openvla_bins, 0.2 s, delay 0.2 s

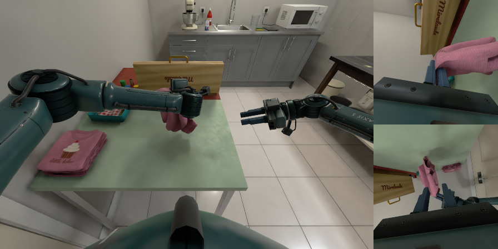R 215 -23 541, -89 17 42, -19 70 -69, 30. L -56 -132 573, -32 -37 87, 0 92 39, 5. Base. Head 0 43. Camera 1349, 0 -73 -68

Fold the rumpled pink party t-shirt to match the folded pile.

128 128 128 128 128 128 71 128 128 128 128 128 128 10 159 130 128 128 128
